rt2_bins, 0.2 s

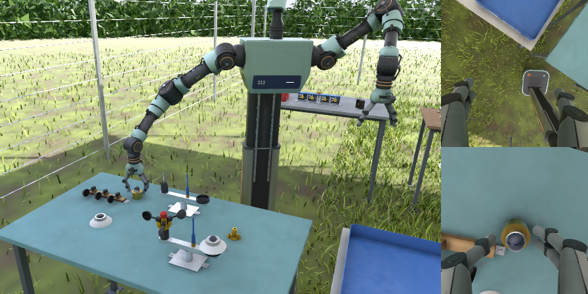R 159 -679 45, 0 1 -100, 23 97 1, 61, tips 0 -40 146, 12 38 147, -12 38 146. L 411 361 452, 0 0 -100, 0 -100 0, 126, tips 0 75 145, 12 -74 147, -12 -74 147. Base. Camera 1755 -443 885, -93 10 -36, 10 99 2

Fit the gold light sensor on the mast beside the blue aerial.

0 128 128 123 128 128 128 151 128 129 128 128 127 128 128 127 128 128 128 128 128 128 128 0 128 128 128 128 128 128 128 128 128 128 128 128
